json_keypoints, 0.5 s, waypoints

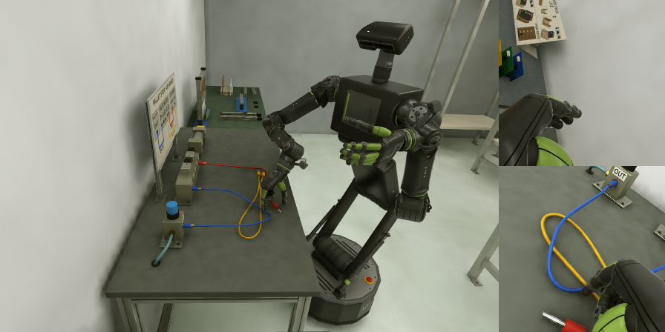R 505 13 862, -1 23 -97, 99 -16 -5, 48, tips 15 3 124, 15 89 126, 6 43 74, -10 40 66, -22 39 59. L 499 279 1260, 64 -76 13, -76 -60 25, 96, tips 15 12 123, 21 -106 124, 4 -106 125, -13 -107 122, -28 -104 102. Base. Camera 1083 716 1540, -47 -73 -49, -85 52 4
{"right": {"points": [506.7, -15.2, 978.5, 471.4, 17.9, 863.5, 538.5, 7.2, 860.0], "thumb": [14.6, 2.9, 124.4], "index": [14.9, 88.6, 125.6], "middle": [6.3, 43.3, 74.3], "ring": [-9.7, 39.8, 66.2], "little": [-21.5, 39.0, 59.3]}, "left": {"points": [422.6, 369.9, 1245.2, 454.8, 244.0, 1274.8, 543.3, 313.3, 1246.1], "thumb": [15.0, 12.0, 123.1], "index": [21.1, -105.6, 124.2], "middle": [4.0, -106.2, 125.3], "ring": [-12.6, -106.9, 121.5], "little": [-28.1, -104.4, 102.2]}, "base": [0.0, 0.0, 0.000]}

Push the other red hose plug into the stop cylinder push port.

{"right": {"points": [509.8, -14.9, 977.9, 474.5, 18.4, 863.0, 542.0, 7.6, 859.5], "thumb": [15.7, 3.9, 123.4], "index": [15.0, 88.8, 121.7], "middle": [6.4, 43.2, 73.7], "ring": [-9.8, 39.8, 66.3], "little": [-20.6, 38.9, 59.5]}, "left": {"points": [422.9, 370.0, 1245.1, 455.1, 244.0, 1274.6, 543.6, 313.3, 1246.0]}, "base": [0.1, 0.1, 0.000]}
